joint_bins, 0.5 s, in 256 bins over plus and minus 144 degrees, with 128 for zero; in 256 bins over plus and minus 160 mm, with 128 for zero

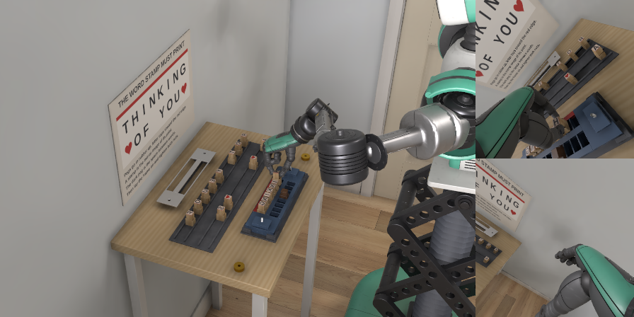R joints -2 138 40 109 118 -67 47, 442 -179 1278, 0 0 -100, 100 0 0, 96, tips 15 -12 123, 21 106 124, 4 106 125, -13 107 122, -28 104 102. L joints 100 54 -114 127 41 -74 81, 448 173 904, -1 18 -98, -100 0 1, 4, tips 16 -33 124, 16 -59 125, 7 -45 63, -10 -43 57, -22 -42 51. Torso joints 280. Base. Camera 45 1426 1939, 30 -74 -60, -92 -38 0

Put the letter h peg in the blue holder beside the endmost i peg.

128 128 128 128 128 128 128 255 128 128 128 128 128 128 128 128 128 128 128 128 128 128 128 126 132 128 130 122 133 131 0 128 129 129 128 127 129 128 128 127 128 127 127 128 128 128 128 128 128 128
